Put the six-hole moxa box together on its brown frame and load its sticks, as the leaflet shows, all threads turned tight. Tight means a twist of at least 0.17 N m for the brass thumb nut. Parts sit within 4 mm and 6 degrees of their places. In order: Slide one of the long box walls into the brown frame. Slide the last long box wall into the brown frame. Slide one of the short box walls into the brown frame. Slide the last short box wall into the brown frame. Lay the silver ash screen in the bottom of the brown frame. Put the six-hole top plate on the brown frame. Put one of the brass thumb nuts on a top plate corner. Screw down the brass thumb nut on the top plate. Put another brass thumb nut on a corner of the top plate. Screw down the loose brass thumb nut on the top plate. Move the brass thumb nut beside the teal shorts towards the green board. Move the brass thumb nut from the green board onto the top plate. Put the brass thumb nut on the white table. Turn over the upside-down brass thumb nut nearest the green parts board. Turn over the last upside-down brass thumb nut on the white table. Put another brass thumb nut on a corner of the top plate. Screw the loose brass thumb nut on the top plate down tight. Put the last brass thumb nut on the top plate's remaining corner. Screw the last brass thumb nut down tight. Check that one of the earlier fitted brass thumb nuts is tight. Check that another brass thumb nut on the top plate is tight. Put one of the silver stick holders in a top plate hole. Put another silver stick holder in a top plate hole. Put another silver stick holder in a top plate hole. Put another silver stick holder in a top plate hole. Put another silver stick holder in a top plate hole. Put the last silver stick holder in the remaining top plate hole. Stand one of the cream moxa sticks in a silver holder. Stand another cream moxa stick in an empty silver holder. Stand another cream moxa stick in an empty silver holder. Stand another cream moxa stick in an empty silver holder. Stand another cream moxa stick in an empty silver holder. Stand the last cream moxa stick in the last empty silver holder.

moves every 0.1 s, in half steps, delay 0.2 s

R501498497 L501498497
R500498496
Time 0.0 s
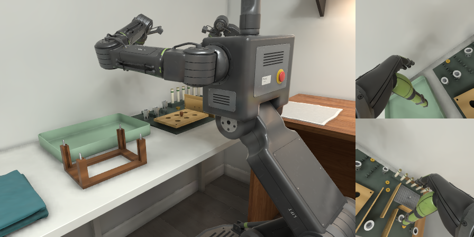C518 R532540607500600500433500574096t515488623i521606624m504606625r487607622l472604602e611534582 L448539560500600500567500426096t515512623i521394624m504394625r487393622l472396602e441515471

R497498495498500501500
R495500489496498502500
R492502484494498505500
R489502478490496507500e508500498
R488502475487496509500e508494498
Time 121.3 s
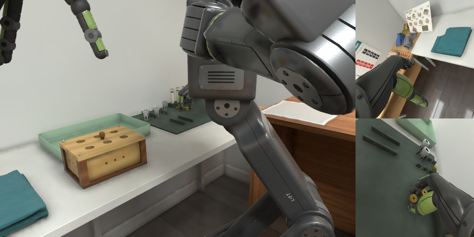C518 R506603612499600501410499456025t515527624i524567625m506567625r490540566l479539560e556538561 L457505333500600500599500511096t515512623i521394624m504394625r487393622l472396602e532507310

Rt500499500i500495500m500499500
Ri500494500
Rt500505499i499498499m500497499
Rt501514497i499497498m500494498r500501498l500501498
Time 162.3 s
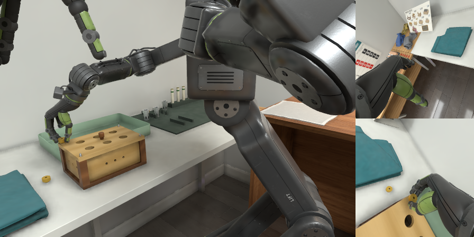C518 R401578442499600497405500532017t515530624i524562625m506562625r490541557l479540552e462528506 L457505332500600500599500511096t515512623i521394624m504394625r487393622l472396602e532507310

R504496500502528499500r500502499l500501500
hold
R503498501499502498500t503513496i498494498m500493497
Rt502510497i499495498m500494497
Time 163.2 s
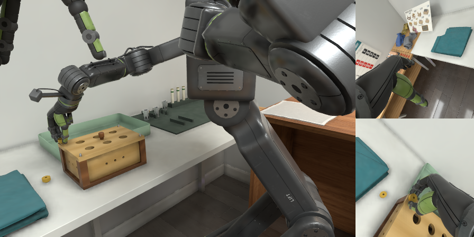C518 R401578442499600498422501563017t515530624i524562625m506563625r490543556l478542551e460526494 L457506332500600500599500511096t515512623i521394624m504394625r487393622l472396602e532507310

R500496500500460500500t500497500i500503500m500503500
R501494502500434500500t500495500i500505500m500505500
R503496505500416500500e507488577
R504498505500408500500m500503500r500499501l500499501
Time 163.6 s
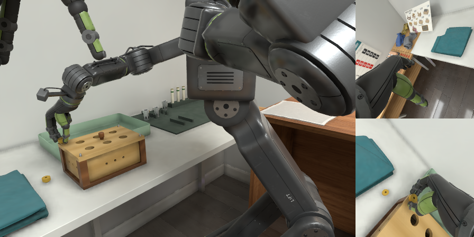C518 R401578442500600498410500544022t515528624i524565625m506566625r490543556l478542551e461526498 L457506332500600500599500511096t515512623i521394624m504394625r487393622l472396602e532507310

R504500503498404501500i500501500r500499502l500500503e511480573
R502500504497404499500i500501500r500498506l501498505
R502498504499412498500r500499504l500499503
R500496504498422501500l501498504e503478523
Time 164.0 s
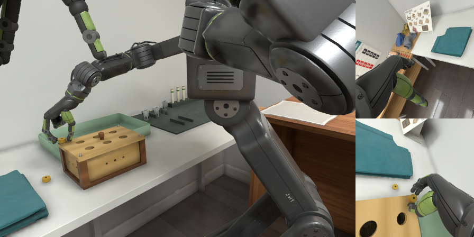C518 R401577442499600499403499476029t515525624i524568625m506569625r490542558l478541553e462522515 L457506332500600500599500511096t515512623i521394624m504394625r487393622l472396602e532507310

R500498504498428501500r500498503
R500498504498430501500r500498503l501499503
R501500502497432499500r500499503
R501498502499430498500t500504501i500492501m501495500r500501503
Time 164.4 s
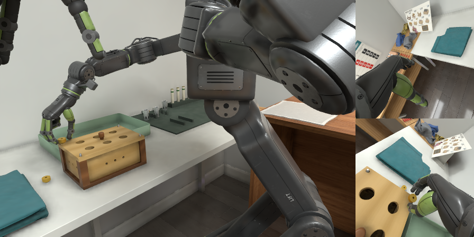C518 R401577442499600499433499426030t515524624i524569625m506569625r490540563l479539558e463518521 L457506332500600500599500511096t515512623i521394624m504394625r487393622l472396602e532506310

R501500502500426500500l500500501
R503500501498432501500t500504500i500495500m500495500
R503500501498454501500t500506500m500495500
R502498504501480502500t500504499i499496499m500499499
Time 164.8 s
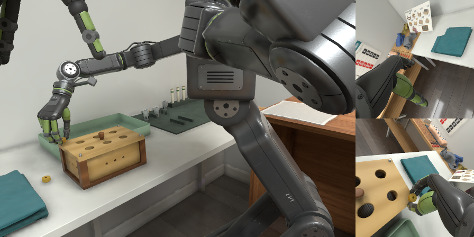C518 R400577443500600498479498402022t515528625i524564626m507565625r490540566l479539559e462522514 L457506332500600500599500511096t515512623i521394624m504394625r487393622l472396602e532507310

R502498504501504502500t500509497i499493498m500497498r500500498l500501498
R502498504503526501500t500514495i499491497m499495497r500500497l501500497
R502498504502550499500t501514496i499491498m499494498l501500497e508488543
R501498502500566500500t502511497m500495498r500500497l501501497
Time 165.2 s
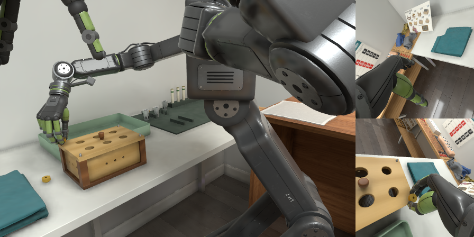C518 R400578443499600498488498401018t515530624i524562626m506563625r490540565l479539559e461523510 L457506332500600500599500511096t515512623i521394624m504394625r487393622l472396602e532506310

R503496501498570501500t502512497m500495498r500500497l501500497
R503496501498568501500t502514496i498491497m500494498r500500497l500500498e504480527
R503498501500568500500t502516495i498490496r500500497l500500498
R503498501500572500500l500500498
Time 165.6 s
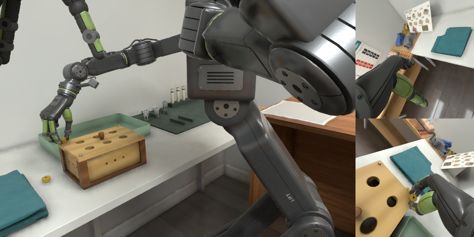C518 R401577442500600498439498421017t515530624i524561626m506563625r491540561l479539555e463519520 L457505332500600500599500511096t515512623i521394624m504394625r487393622l472396602e532507310

R503498501500576500500r499501497l500501498
R503496501500580500500t503515495m500493497
R502496499500590500500
R502496499500598500500r500501499l500501499
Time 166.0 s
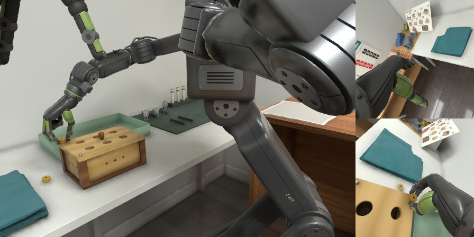C518 R401578442500600498409499458017t514531624i525561625m506563625r490541558l479540552e463518520 L457506332500600500599500511096t515512623i521394624m504394625r487393622l472396602e532507310

R502496499500600500500
R502496499502598499500
R502496499502584499500t504516495r500501499l500501499e491504413
R504496498500562500500
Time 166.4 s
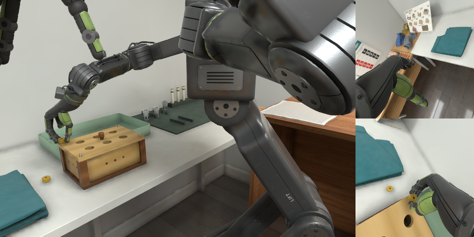C518 R401578442500600497404500529017t514530624i524561625m506562624r490541557l478541551e461522508 L457505332500600500599500511096t515512623i521394624m504394625r487393622l472396602e532507310

R504496498500534500500
hold
R503496501
hold
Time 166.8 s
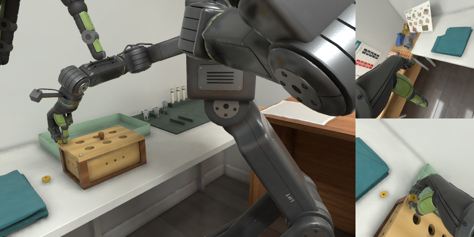C518 R401578442499600498422501563017t515530624i524561625m506562624r490542556l478542551e460523495 L456506332500600500599500511096t515512623i521394624m504394625r487393622l472396602e532507310

Rt502511497i498494498m500496498r500501500
R502496499500492500500t500503500i500499500m500499500r500501500
R502496499500478500500t500498500i500501500m500502500r500499500
R503494501500452500500t500496500i500503500m500503500r500499500
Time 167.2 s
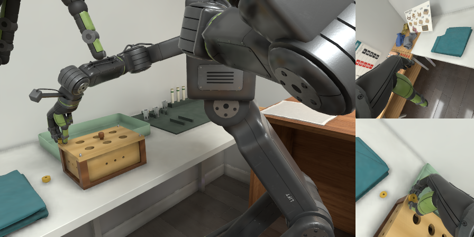C518 R401578442499600498421501562017t515530624i524562625m506563624r490543556l478542551e460523494 L457506332500600500599500511096t515512623i521394624m504394625r487393622l472396602e532507310

R503496501500428500500t500495500i500507500m500505500r500499501l500500501
R504498503500414500500t500495500i500507500m500506500r500499504l500498504e507484577
R504498505499406498500t500498500m500504500l501497504
R502498504499402498500i499502500r500499507l500499503
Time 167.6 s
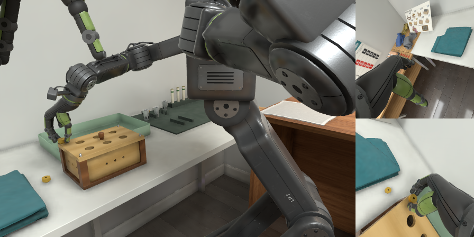C518 R401578441499600498403500525027t515525624i524567625m506567625r490542557l478542551e460522503 L457506332500600500599500511096t515512623i521394624m504394625r487393622l472396602e532507310

R502498504498406501500l501498503e513486554
R502498504498416501500r500500504l501498503e507474537
R500498504497426499500r500500502l501499503
R499498503497432499500r500500502
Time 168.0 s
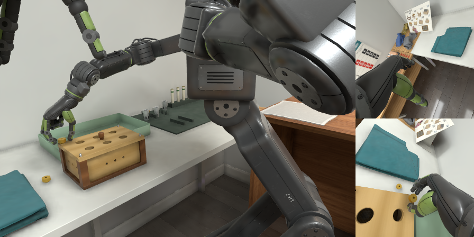C518 R401577442499600499411499455031t515524624i524570625m506570625r490540564l479539556e463519518 L457505332500600500599500511096t515512623i521394624m504394625r487393622l472396602e532507310

R499498503498434501500
R501500502498434501500l500501501
R501498502500432500500t500504501i500495500m500490501l500501501
R502500504500426500500t500504500
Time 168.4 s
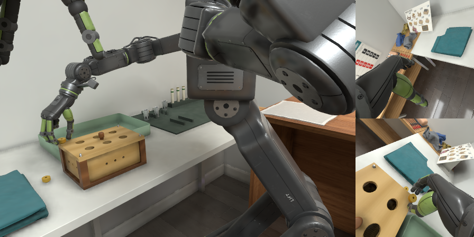C518 R400577442499600499444498417031t515524624i524570625m506570625r490540566l479538558e463517520 L457506332500600500599500511096t515512623i521394624m504394625r487393622l472396602e532507310

R503500501498434501500t500505500i500494500m500495500l500500501
R503500501498456501500t500505500i500494500
hold
R504498503502506499500t501504499i500498499m500496499r500500499
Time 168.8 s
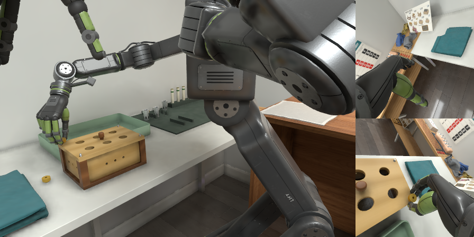C518 R400577442499600498489498401021t515528624i524564626m506563626r490540566l479539559e461522511 L456506332500600500599500511096t515512623i521394624m504394625r487393622l472396602e532507310

R502500504503528501500t501511497i499496498m500492498r500500497l500500498e503490525
R502500504503552501500t502517494i499493497m499490496l501500497
R502498504500568500500r500500497
R504498503498570501500t502516495i499491498m499489496r500500497l501501497
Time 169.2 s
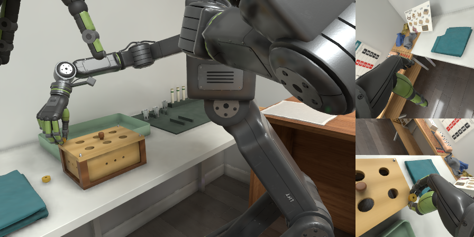C518 R400578442499600499478499402018t515530624i524563625m507562626r490540564l479539559e461521512 L457505332500600500599500511096t515512623i521394624m504394625r487393622l472396602e532506310

R504498500498568501500e506486526
R504498500500568500500r500500497l500500498e505504511
R504498500500572500500i498491497r500500497l500500498
R504498500500574500500
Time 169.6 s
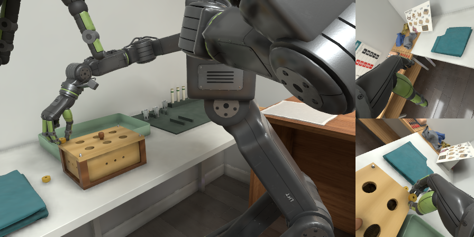C518 R401577442500600498433498426016t515531624i524562626m506562626r491540561l479540555e463518520 L457506332500600500599500511096t515512623i521394624m504394625r487393622l472396602e532506310

R504498498500580500500r499501497l500501498
R504498498502592499500
R504498498502598499500
R504498498500602500500r500501499l500501499e485516416
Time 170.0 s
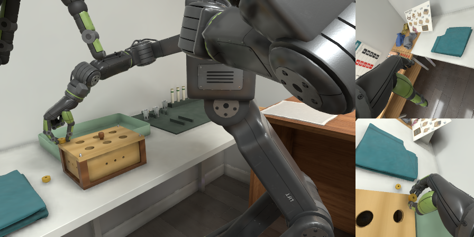C518 R401578442500600498403499475016t515530624i524562625m506561626r490541558l479540553e463520518 L457505332500600500599500511096t515512623i521394624m504394625r487393622l472396602e532506310

R504496498500596500500
R504496498502582499500
R504496498502562499500r500502499
R504496498502530499500
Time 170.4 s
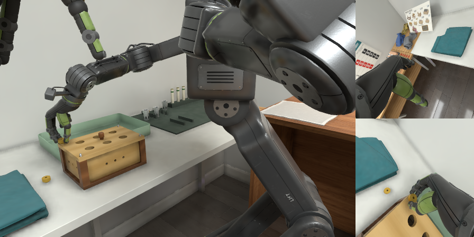C518 R401578442499600497411501545016t515530624i524562625m506561626r490542557l478542552e460524503 L457506332500600500599500511096t515512623i521394624m504394625r487393622l472396602e532506310

R504498498502508499500
hold
hold
R502496499500494500500t501510498i499495499m500494498e497490504
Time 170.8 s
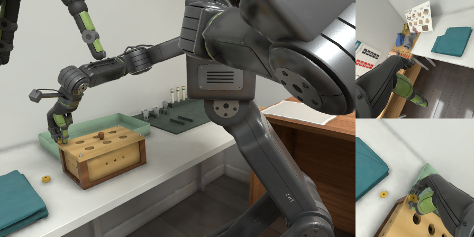C518 R401578442499600498422500563016t515530624i524562625m506561626r490543556l478542551e460525494 L457505332500600500599500511096t515512623i521394624m504394625r487393622l472396602e532506310

R502496499500482500500t500502500i500499500m500499500
R502496499500458500500t500498500i500502500m500502500
R503496501499432498500t500496500i500504500m500504500
R504496503497414499500t500494499i500507499m500508499r500499501l500499501
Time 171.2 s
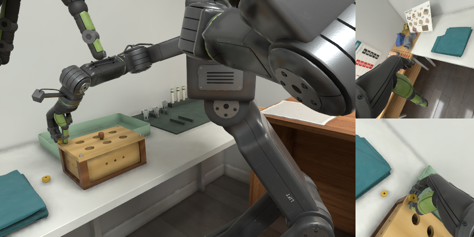C518 R401578442499600499416500554018t514529625i524563626m506562626r490543556l478542551e460524495 L457506332500600500599500511096t515512623i521394624m504394625r487393622l472396602e532507310

R504496503498406501500i500506500m500507499r500499502l500498504e510484580
R502498504500404500500t500498500m501504499r500498506l500499503
R502498504500404500500i500501500r500499504l501498503
R502498504497414499500r500499507l501499504e509480540
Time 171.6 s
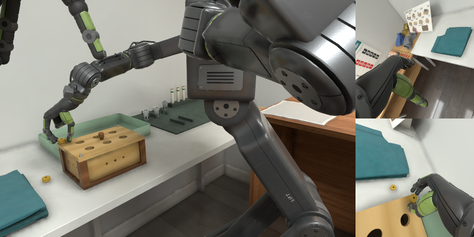C518 R401577441500600499400500492031t514524624i524570625m506570625r490542558l478540554e461522511 L457505332500600500599500511096t515512623i521394624m504394625r487393622l472396602e532507310

R500498504497426499500t501500500m500499500r500499505e502474521
R498498505498430501500r500499503l500501503
R500498504498432501500r500500501l500500502
R499498503498432501500
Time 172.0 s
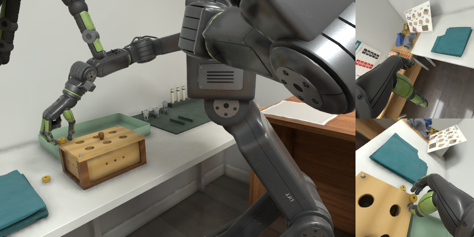C518 R401577442500600499424499435031t515524624i524570625m506570625r490540565l479539558e463517520 L457505332500600500599500511096t515512623i521394624m504394625r487393622l472396602e532506310

R501498502500432500500t500508500i500491500m500496500r500500501
R502500504500426500500t500510500
R503500501498430501500t500504500i500495500m500496500
R503500501498454501500t500499500i499500500m500496500
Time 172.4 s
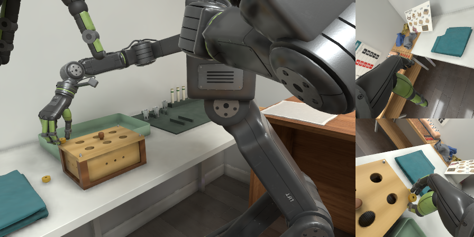C518 R400577442499600499466499406024t515527624i524565625m506568625r490540566l479539560e463520517 L457505332500600500599500511096t515512623i521394624m504394625r487393622l472396602e532506310

R503498501500482500500m500496501
R503498501502504499500t500501500i500499500m500501500
R502498504503524501500t500508498i500495499m500498499r500500499l500500499
R502498504501550502500t501511497i500494498m500497498r500500497l501500497e507488546
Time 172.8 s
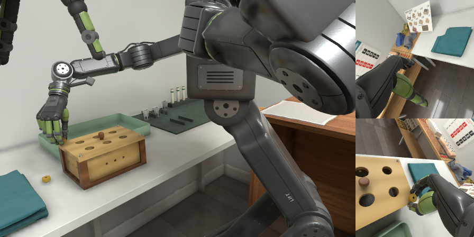C518 R400578442500600498492498400021t515528625i523564626m506563626r490540566l479539560e461522509 L456506332500600500599500511096t515512623i521394624m504394625r487393622l472396602e532506310

R504498503500568500500t501508498m500497499
R503498501498570501500t501509498m500496499r500500497l501501497
R504498500498568501500t502510497i498493498m499495498r500500497l501501497e505488524
R504496500500568500500t502512497i498493498r500500497e508516512
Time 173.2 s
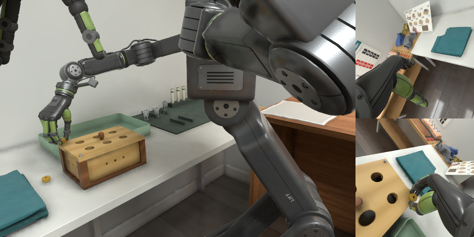C518 R400578442500600499455499411018t514531624i524563625m507564625r490540563l479539557e462520517 L457505332500600500599500511096t515512623i521394624m504394625r487393622l472396602e532507310

R504498498500576500500t503513496i498492498m500494497r500500497l500500498e513552494
R504498498500586500500t503515495i499491497m500493497r500500497l500500498e508556476
R504496498500594500500l500500498
R502496499500600500500t503514496r499501498l500501498
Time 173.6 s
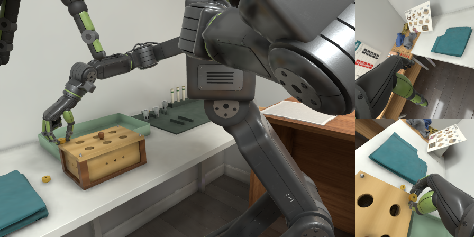C518 R401578442500600498415499447017t514531624i524563625m506564625r491540560l479540554e465523520 L456505332500600500599500511096t515512623i521394624m504394625r487393622l472396602e532507310

R501496497500600500500
R502496499502600499500e482498413
R502496499502592499500t503515496i498492498r500501499l500501499e481482411
R502496499502580499500e485474418
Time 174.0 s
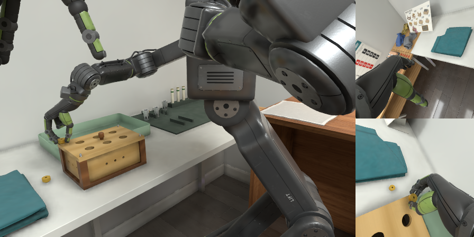C518 R401578442500600497402500518017t514531624i524562625m506563624r490541557l479541552e464530509 L457505332500600500599500511096t515512623i521394624m504394625r487393622l472396602e532507310

R503496501502554499500e490476443
R503496501502522499500t504515495r500501499
hold
Rt504513496i499493498m500495498r500502499
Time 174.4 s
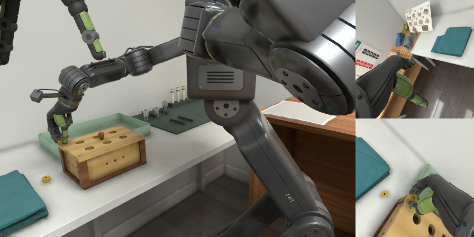C518 R401578441499600498422501562017t514531624i524562625m506563625r490541557l478542551e461526494 L457506332500600500599500511096t515512623i521394624m504394625r487393622l472396602e532506310

R503496501500500500500t503509497i499494498m500496498
R503496501500496500500t501505499i499497499m500498499r499500500
R502496499500490500500t499500500i499500500m500501500r500499500
R500496500500470500500t500498500i500502500m500502500
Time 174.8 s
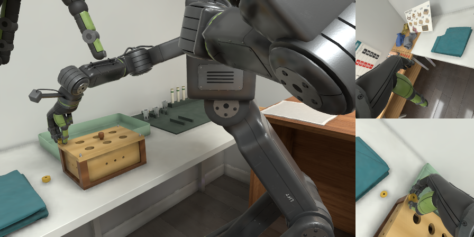C518 R401578442500600498422501562018t515530624i524563625m506563625r490543556l478542551e460526493 L457505332500600500599500511096t515512623i521394624m504394625r487393622l472396602e532506310

R501494502500442500500t500496500i500504500m500504500
R504496503500420500500t500495500i500506500m500505500r500499502l500499501e504486576
R504498505500408500500r500499503l500499503
R504498505499404498500r500499507l501497504
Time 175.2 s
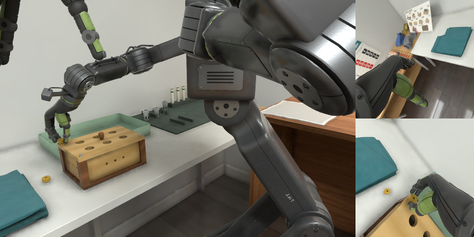C518 R401577441500600498406500534024t515527624i524566625m506567625r490542556l478541551e461525500 L457506332500600500599500511096t515512623i521394624m504394625r487393622l472396602e532506310

R502500504497402499500r500499506l501499505e511482564
R502500504497408499500
R502498504498420501500r500500502l500500502e503474530
R501498502498426501500r500500502l500500502
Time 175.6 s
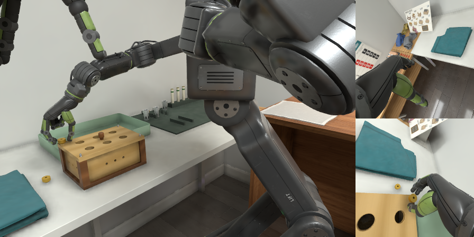C518 R401577442500600499407499464031t514524624i524570625m506570625r490540563l479539556e463521516 L457505332500600500599500511096t515512623i521394624m504394625r487393622l472396602e532507310

R499496503497430499500r500500502
R501498502497432499500l500500502
R501498502500432500500t501504500i500495500m500495500
R502500504500426500500m500491500
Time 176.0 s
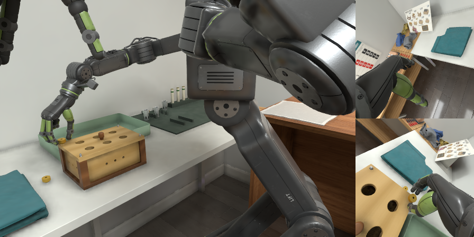C518 R401577442500600499439499421031t514524624i524570625m506570625r490540565l479539558e463518520 L457506332500600500599500511096t515512623i521394624m504394625r487393622l472396602e532507310

R503500501498426501500t500504500i500495500m500496500
R503500501498446501500t500504500i500494500m500496500
R503500501500474500500m500501500
R504498503500498500500t500503499i500498499m500499499
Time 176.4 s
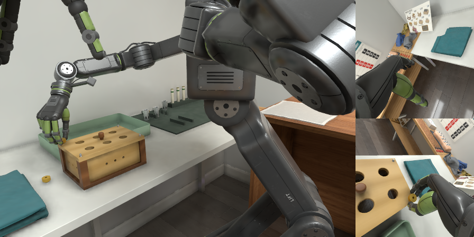C518 R400577442499600498487498401021t515528624i524564626m506564625r490540566l478539559e462523512 L456506332500600500599500511096t515512623i521394624m504394625r487393622l472396602e532507310

R502498504500518500500t501509497i499497498m500496498r500500498l501500498
R502500504503542501500t502515495i499494497m500493497r500500497
R501498502503564501500t502515496i499493498m500493498l501500497e509480549
R503496501498570501500i499492498m500493498r500500497
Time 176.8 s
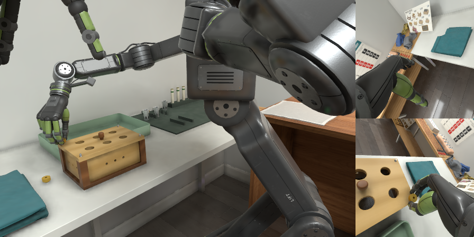C518 R400578442500600499483499402018t515530624i524563625m506563624r490540565l479539558e462523510 L457506332500600500599500511096t515512623i521394624m504394625r487393622l472396602e532507310

R503496501498570501500r500500497l501500498
R503498501500568500500r500500497l500500498e503488516
R503498501500568500500m500492497r500500497l500500498
R502498499500572500500
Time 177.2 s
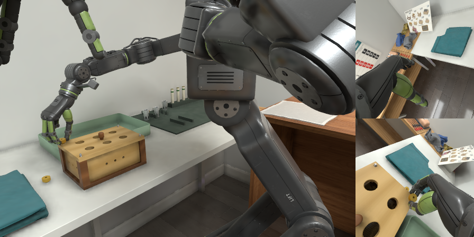C518 R401577442499600499437499422017t515531624i524562625m506563625r490540561l480539555e463518520 L457505332500600500599500511096t515512623i521394624m504394625r487393622l472396602e532507310

R502498499500576500500r500501497l500501498
R502496499500586500500
R502496499500594500500e487514442
R502498499500600500500t505514496r499501499l500501499
